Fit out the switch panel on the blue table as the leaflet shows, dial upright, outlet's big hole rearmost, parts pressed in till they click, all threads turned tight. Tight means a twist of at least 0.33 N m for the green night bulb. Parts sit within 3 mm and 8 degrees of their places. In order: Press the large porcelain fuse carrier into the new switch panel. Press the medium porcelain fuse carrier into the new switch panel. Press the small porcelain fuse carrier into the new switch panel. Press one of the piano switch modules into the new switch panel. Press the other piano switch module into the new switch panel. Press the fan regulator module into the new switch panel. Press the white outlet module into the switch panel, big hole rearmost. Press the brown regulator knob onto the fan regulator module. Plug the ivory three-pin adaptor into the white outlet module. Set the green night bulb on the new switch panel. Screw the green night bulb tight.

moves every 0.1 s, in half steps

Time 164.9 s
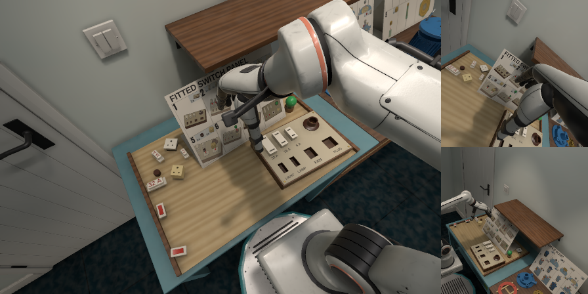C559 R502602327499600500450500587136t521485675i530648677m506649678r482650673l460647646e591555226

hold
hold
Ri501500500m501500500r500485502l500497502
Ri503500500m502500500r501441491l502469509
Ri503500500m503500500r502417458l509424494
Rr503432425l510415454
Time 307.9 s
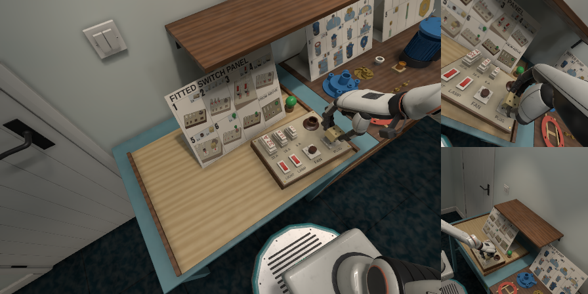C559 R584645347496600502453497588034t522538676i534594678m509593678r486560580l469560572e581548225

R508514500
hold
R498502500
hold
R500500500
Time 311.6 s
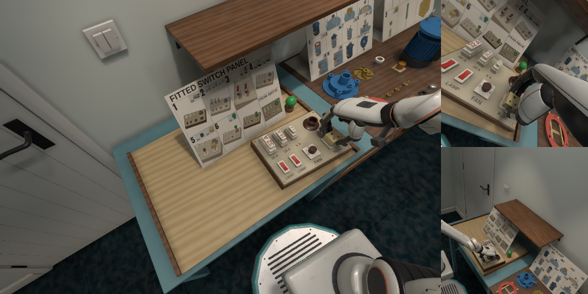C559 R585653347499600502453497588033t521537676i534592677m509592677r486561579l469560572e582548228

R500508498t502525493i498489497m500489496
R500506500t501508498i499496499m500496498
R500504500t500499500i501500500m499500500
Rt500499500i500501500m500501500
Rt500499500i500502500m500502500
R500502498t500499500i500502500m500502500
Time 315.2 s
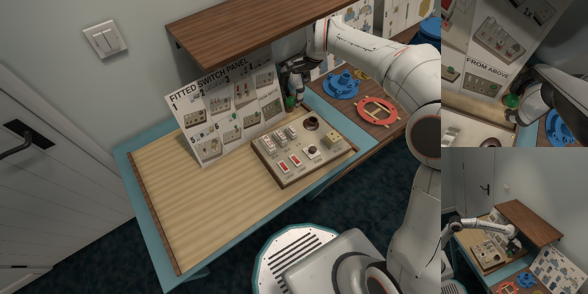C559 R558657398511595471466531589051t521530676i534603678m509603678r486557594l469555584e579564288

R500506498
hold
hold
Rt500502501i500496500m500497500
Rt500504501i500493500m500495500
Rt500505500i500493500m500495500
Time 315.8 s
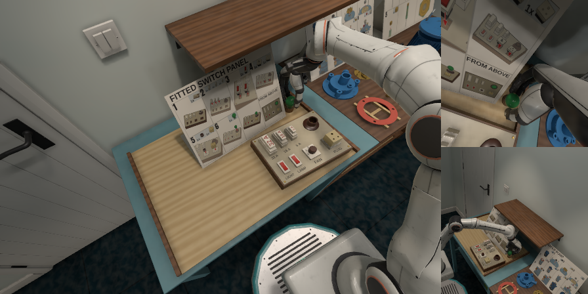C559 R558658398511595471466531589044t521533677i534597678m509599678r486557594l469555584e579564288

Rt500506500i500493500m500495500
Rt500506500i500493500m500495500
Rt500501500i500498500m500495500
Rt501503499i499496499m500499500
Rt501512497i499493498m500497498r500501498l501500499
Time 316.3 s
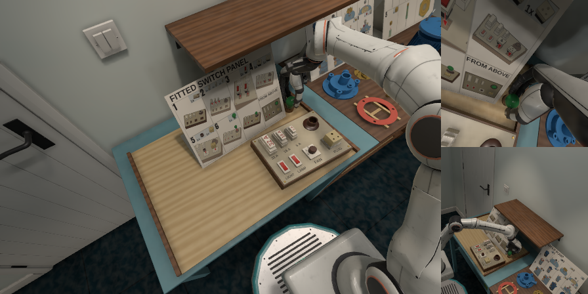C559 R558658398511595471466531589039t521534677i534594679m509595678r486557594l469555584e579564288

Rt502520495i498490497m500494497r500500496l501501496
Rt502524494i498487496m500491496r500500496
Rm500491497r500500496l501501496
Rt502522495r500500496l501501497
Rr500500496l501501497
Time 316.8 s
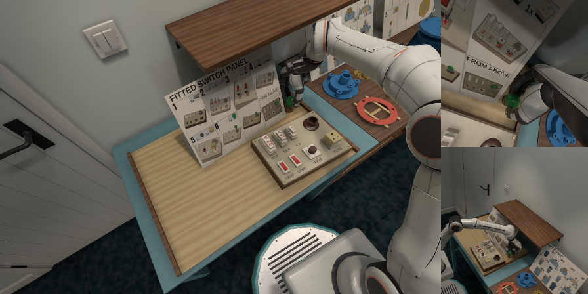C559 R558658398511595471466531589036t520536677i534593678m509594677r486557588l470557579e579564288

Rr500501496l500501497
Rr500501496l500501497
hold
Rr499501496l500501497
hold
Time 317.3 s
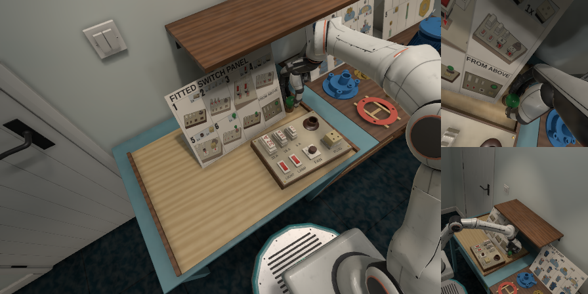C559 R558658398511595471466531589036t520536677i534593678m509594677r486558581l469559574e579564288

R501496496
Rt503522495r500502499l500501499
R500498498
hold
Rr499502499
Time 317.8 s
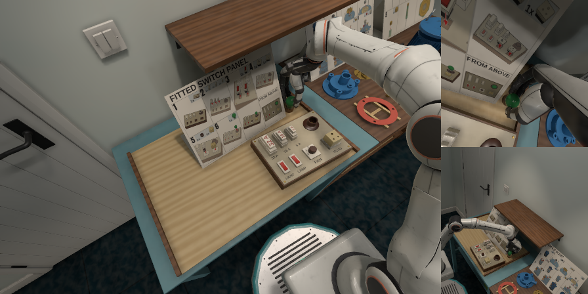C559 R558658397511595471466531589036t521536677i534593678m509594677r486560580l469560572e579564288

R500490498
R502478499
R511464496500498500500
R524452493500496500500
R535452490500484500500
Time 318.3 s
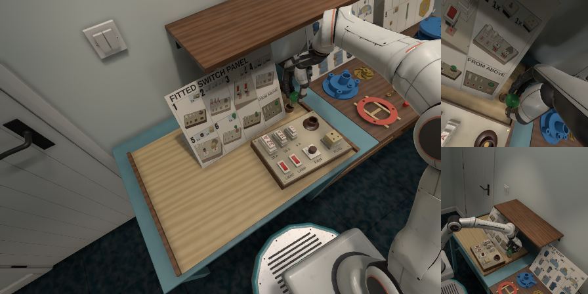C559 R562649397512595472463530588036t521536677i534593678m509594678r485561579l469560572e580562286

R541466485500466500500
R543478481498452500500
R542482479498446500500
R534482477498446501500
R530482476498446501500
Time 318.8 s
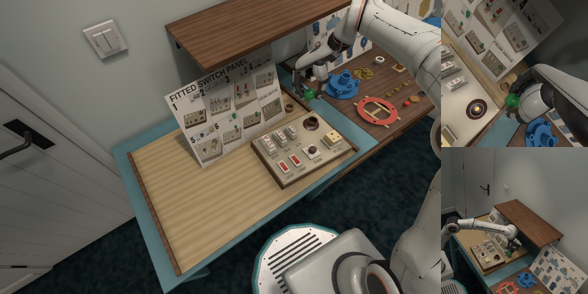C559 R573644392523595481427530562036t521536677i534593678m509594678r485561579l469560572e585562285

R527482473498446500500
R521482472498448500500
R517480469498446500500
R512480466496446499500
R507480463496446499500
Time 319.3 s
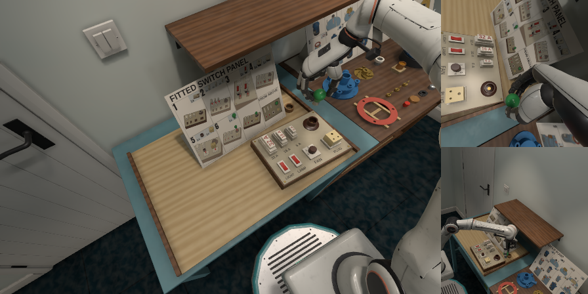C559 R578639385530595496407531518036t521536677i534593678m509594678r485561579l469560572e587561284

R503482462496446499500
R497482458496446499500
R494484457496446499500
R490484456496446499500
R488488454496446499500
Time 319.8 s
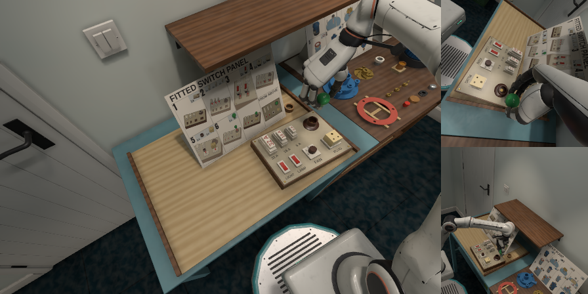C559 R577635376530595510409531474036t521536677i534593678m509594678r485561579l469560572e586559280

R486494454496450499500
R485502459496458499500
R487510468496470499500
R491518477496482499500
R495518486496492499500
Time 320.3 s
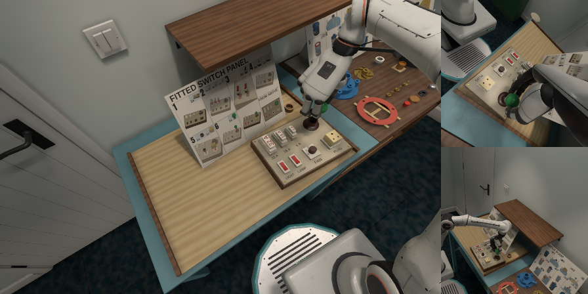C559 R573637367525595519424531444036t521536677i534593678m509594678r485561579l469560572e583556275

R497512493498498500500
R499506498
hold
hold
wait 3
R499502498501500502500
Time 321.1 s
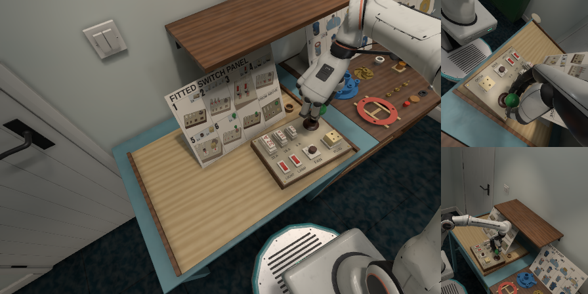C559 R573638367525595519424531443036t521536677i534593678m509594678r485561579l469560572e583556276

R499506498503500505500
R501506496503500503500
R501506496
R500510498t504522494
R500512498
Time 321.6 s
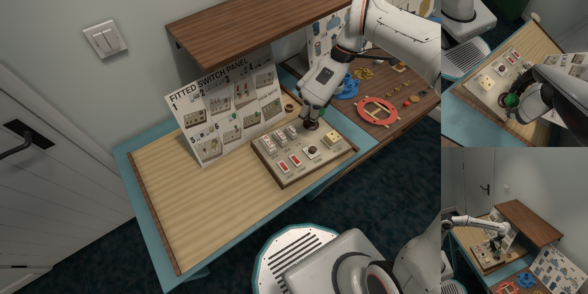C559 R573641367523595520423531444036t521536677i534593678m509594678r485561579l469560572e584556275

R500514498
R500512498
R500508498
hold
R500498498
hold
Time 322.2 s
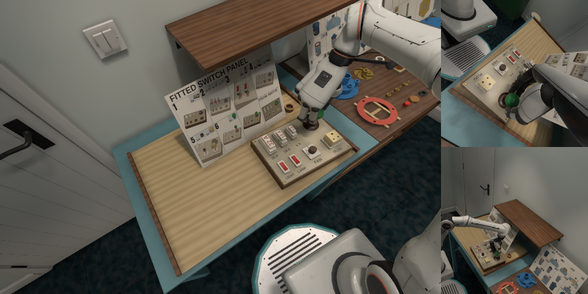C559 R573644367523595520423531444036t522536677i534594678m509594677r485561579l469560572e584556275

R500498498500504500500
R498498500500522500500
R498500501500546500500
R495500503500570500500
R497498503502586500500
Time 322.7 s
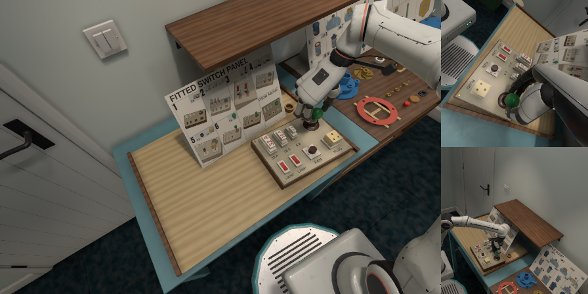C559 R572644367529595511409531472036t521536677i534594678m509595678r485561579l469560572e584555273

R498496501502590500500
R498496501504588501500
R498496501504584501500
R500496502504584501500
R500496502504582501500
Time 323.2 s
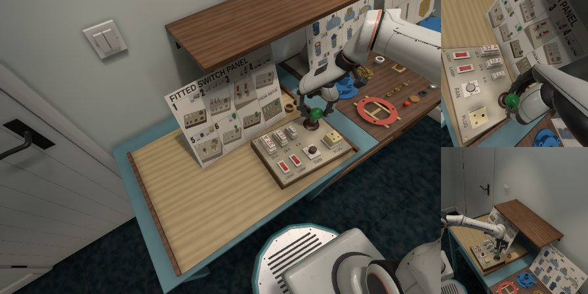C559 R572644368528595486418531547036t520536677i534593678m509595678r485561579l469560572e585552265

R498496500504578501500
R498496500504576501500
R500496500502576499500
R500496500502574499500
R498496500502572499500
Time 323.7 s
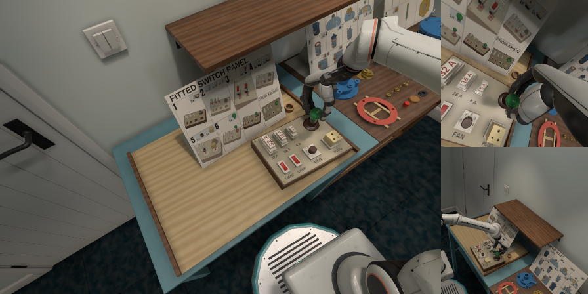C559 R572644368511595471471531590036t519536676i534593678m509595678r485561579l469560572e584550258

R498496500502574500500
R500496500500574500500
R500496500500576498500
R500496498500578498500
R500496498500584498500t507522495
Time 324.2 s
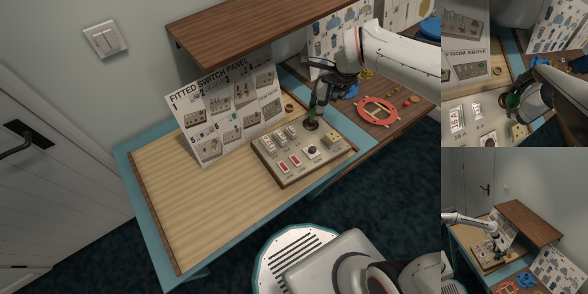C559 R572644368488595471538531587036t519537676i534594678m509595678r485561579l469560572e583549256

R502496499499588498500
R503496497499596498500
R503496497498604500500
R503496497498610500500
R503496497498612500500
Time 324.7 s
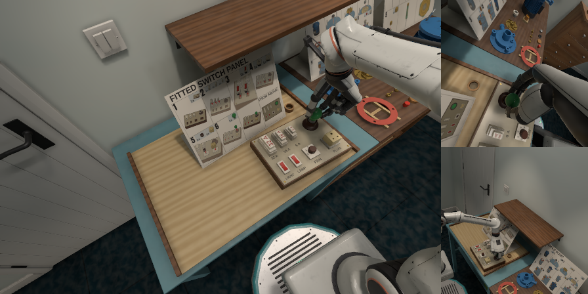C559 R572644368470595489590532531036t521537677i534594678m509595678r485561579l469560572e580551262

R501498494498610500500
R501498494496610499500
R501496496496610499500
R499498496498612501500
R499498496500612502500
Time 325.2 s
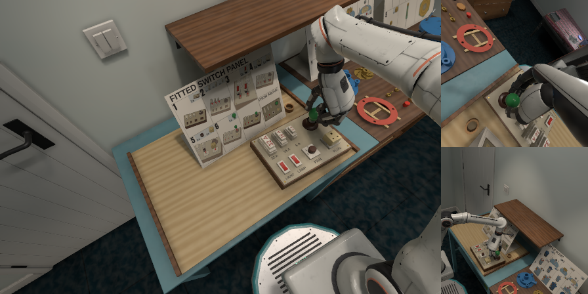C559 R572645368478595523563532429036t520537677i534594678m509595678r485561579l469560572e578555273

R499498496500610502500
R499498496498606501500
R500498498500588502500
R502498499500560502500t504515497i499490498m500493498
R504496499500530502500t501504499i500497499m500498499
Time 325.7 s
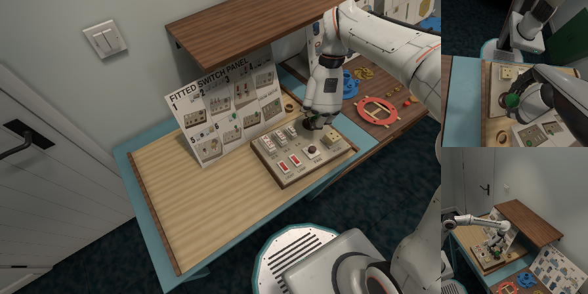C559 R572645367502595531487531406036t520537677i534594678m509595678r485561579l469560572e580558278

Rt500499500i500501500m500501500
R506496499501500502500t501499500i499502500m500501500
R504496499501494502500t501498500i499502500m500501500
R504498499500476500500t501498500i500502500m500501500
R504498499500452498500t500495500i500506500m500505500r500499502l500499502
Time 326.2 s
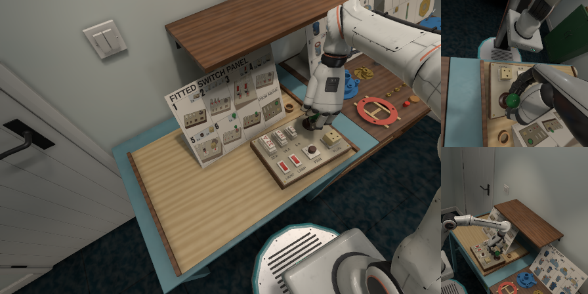C559 R573644368500595531491531405042t520534677i534597679m509599678r485561579l469560572e581558278

R504498501500424498500t501497500m500505499r500498506l501497504
R503498503500404498500m500503499r501495507l501497508
R503498503500398498500m500499500r500498508l501499504
R503498503501394496500i500500499r500500505l500500502
R503498503503394497500m500499500r500501505l500500502
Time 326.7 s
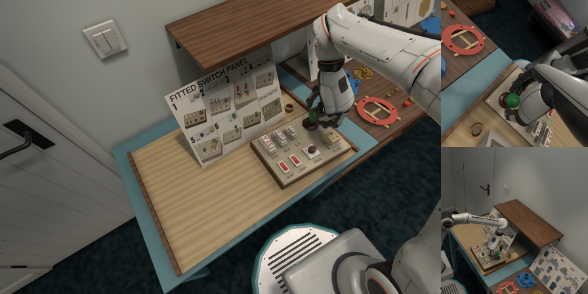C559 R573644368477595522567532433049t521531677i534602678m509602678r486558589l469557579e579555273

R501498502502396499500r500500503
R501498504502396499500r500500503l501500502
R499498506502396499500r500499502l501500502
R497498503502396499500l500500502
R497496503502396499500
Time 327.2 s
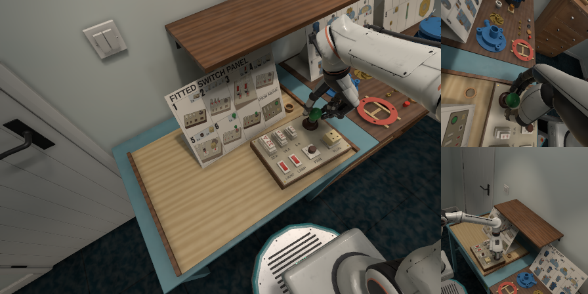C559 R572645368469595493593532520049t521531677i534602678m509602678r486557594l469557582e580551262

R497496503502398500500l500499502
R497498503502404500500l501499501
R498498501504410501500l501499501
R496498499504416501500
R496496499504420501500
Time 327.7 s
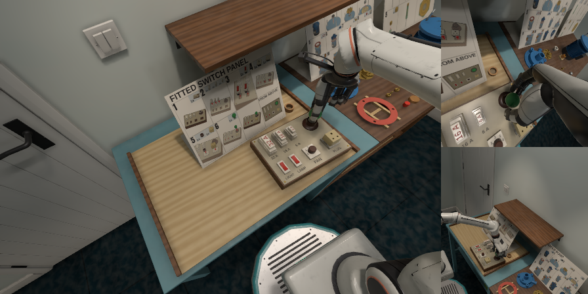C559 R572645368487595471540532586049t521531677i534602678m509602678r486557594l470556584e582549256

R496498499501424502500
R496500499501426502500
R497500497501428502500
R497498497501426502500
R497498497501426502500
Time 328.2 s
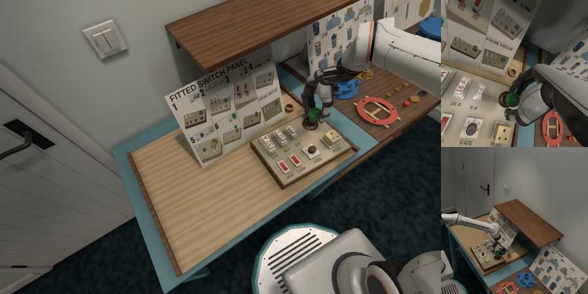C559 R572645368510595470473531591049t521531677i534602678m509602678r486557594l470555584e584550258

R497498497501426504500
R497498495499426504500
R497498495500424502500
R497500493498420501500
R497500493498418501500t500501500m500499500
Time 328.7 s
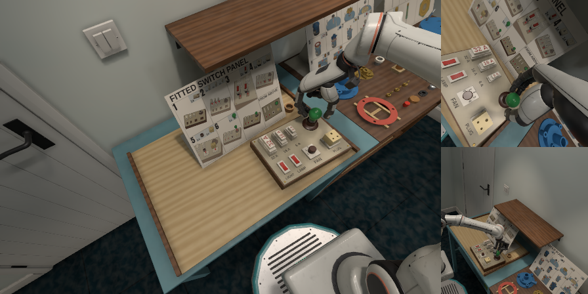C559 R572644368526595483423531556049t521531677i534602678m509602678r486557594l470555584e585552264

R499500494498426501500t500505500i500496500m500495500
R499498494498440501500
R501500496498464501500t500505500i500496500m500501500
R500500498t500504500i500496500m500501500
Rt500504500i500496500
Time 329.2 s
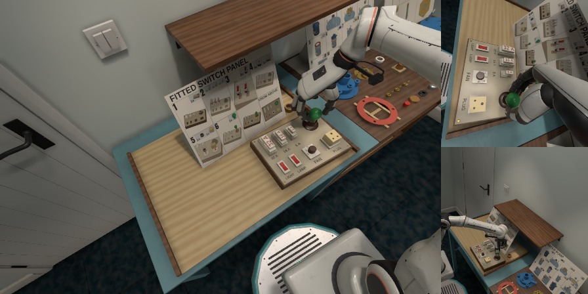C559 R572645368531595499405531508041t521537677i534598678m509600678r486557594l470555584e585554270

Rt500501500i499500500m500499500
Rt501508498i499497499m500495499r500501498l500500498
R500498498500516500500t501516496i499493498m500492497r500500496l501500496
R500500500500540500500t501518495i499491498m500491497r500500496l501501496
R501498502500560500500t501512497i499494499m500494498r500500496l501501496
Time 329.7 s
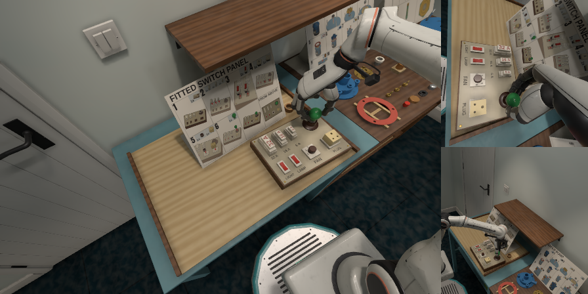C559 R572645367530595493407531521037t521539676i534596678m509598677r486557590l470556581e585553269

R501498504500576500500t502514496i499494498m500494498r500500496l501501497
R501498504502582500500t502516496i499492498m500492498r500500496l501501497
R503498503502580500500t502518495r500501496l500501497
R503498503504576499500r500501496l500501497
R503498503502576499500r499501496l500501497
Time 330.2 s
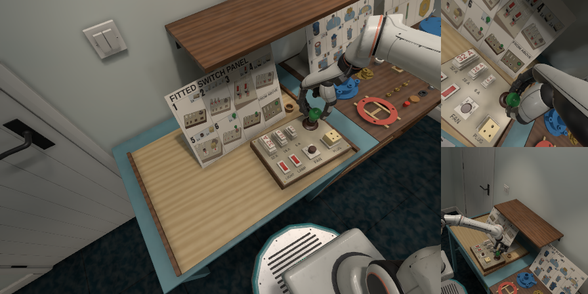C559 R572645368517595474445531578037t521539676i534596677m509598677r486558584l470558575e584551261

R504498501502576499500
R506498501502574499500r499501497l500501498
R506498501502574499500
R506498501500574498500t502517496r500502498l500501499
R506498499500576498500
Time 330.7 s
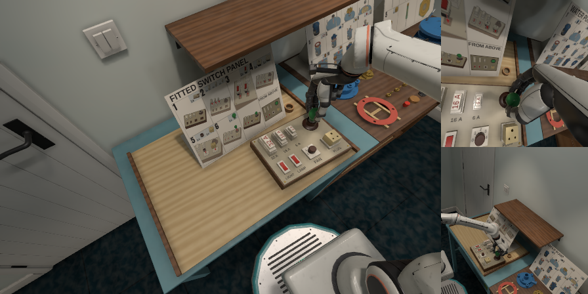C559 R572645368497595469504531595037t522539676i534596677m509598677r486559580l469559573e583549255

R506498499499576498500
R506498499499578498500r500502499
R505498497499582498500
R507498497499590498500
R507498496499598498500
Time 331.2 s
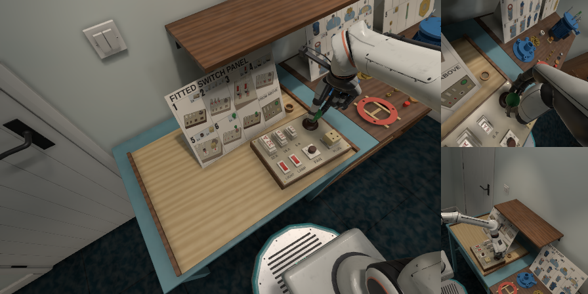C559 R572645368474595482575531559037t522539676i534596677m509598678r486561579l469560572e582550257

R506498493499604498500
R506498493498608500500
R504498493496608501500
R502498492496608501500
R502498492496592499500
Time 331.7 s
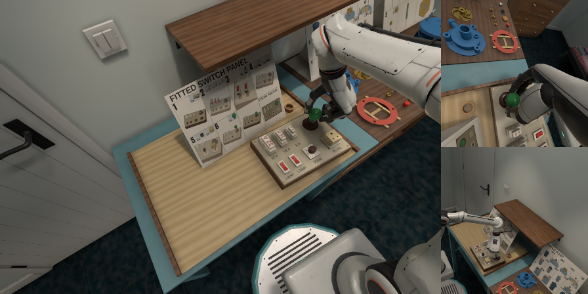C559 R572645368469595510592532476037t522538676i534596677m509597678r486561579l469560572e579553267

R501498494496568501500t502516496i499493499m499494498
R501498496498540501500t501507498i499497499m500497499
R501498496498514501500t500499500i500501500m501500500
Rm501501500
Rt501499500i500502500m500502500
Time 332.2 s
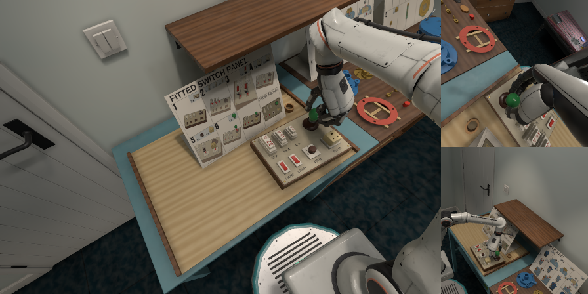C559 R572645368477595521572531438040t521536676i534597678m509598678r486561579l469560572e578555272

R500498500500482502500t501499500i500503500m500503500
R502498500500460500500t500497500i500504500m500503500
R501498502500432500500i500502500
R501498504500408500500t500498500i500499500m499500500r500500501l500500501
R501496504502392500500t500498500i500499500r500499502l500500504
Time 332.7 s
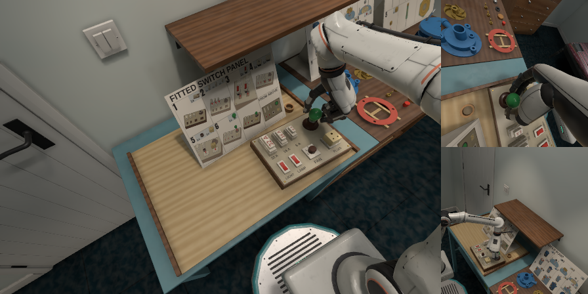C559 R572645368469595506593531479046t521533676i534600678m509602678r486561579l469560572e579553267

R499496504502390500500i500501500r500497509l501497507
R497496503502392500500r500498505l501496508
R495498503502394500500t500499500r500498509
R496498501504402501500r500499507l500500502
R496498501504410501500l501500503
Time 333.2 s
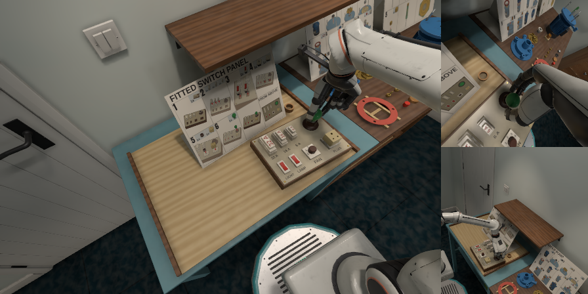C559 R572645368478595477566532567048t521532676i534601678m508601678r486557591l469556582e582550258

R496498501504416501500
R496496501504420501500
R496496499502424500500r500500501l500500501
R497498497501426502500
R497500497501426502500
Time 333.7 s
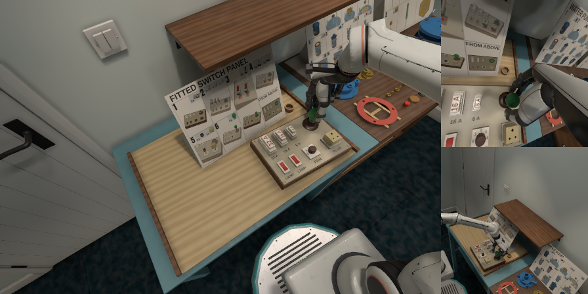C559 R572645368499595469507531595048t521532676i534601678m508601678r486557594l470556584e583549256

R497498497501426502500
R495498497501428504500
R497498495499426504500
R497500495500424502500
R497500495500426502500
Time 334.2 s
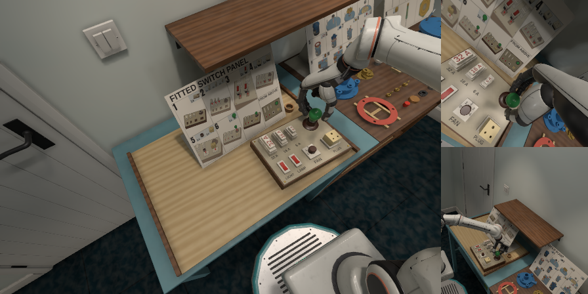C559 R572645368521595478438531572048t521532676i534601678m508601678r486557594l469556584e584551261

R497500493498422501500
R499498494498418501500t500501500m501499500
R499498494498426501500t500505500i500496500m501495500
R499498494498438501500m500495500
R499500496498460501500t500504500i500496500m499500500
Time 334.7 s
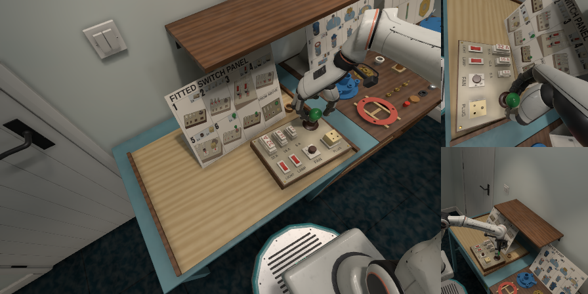C559 R572645367531595495407531520043t521534676i534599678m509599678r486557594l469556584e585553269

R500500498498484501500t500504500i499496500
Rt500499500m500501500
R500498498t500504499i499499500m501496499r500500499
Rt501512497i499496499m500493498r500500496l501500497
R500498500500518500500t502522494i499490497m500488496l501501496
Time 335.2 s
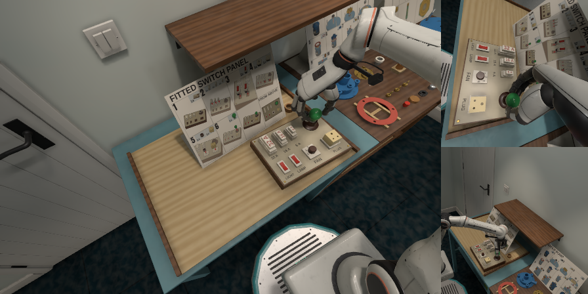C559 R572645368531595498405531507039t521537676i533597678m509598678r486557593l469556584e585554270

R500498500500542500500t503531491i498485496m499485495r500500496
R500498502500562500500t503531491r500500496l501501496
R501498502500574500500t503531490i498485496m499484495r499500496
R501498502502580500500r499500496l500501497
R501498502502580500500r500501496l500501497
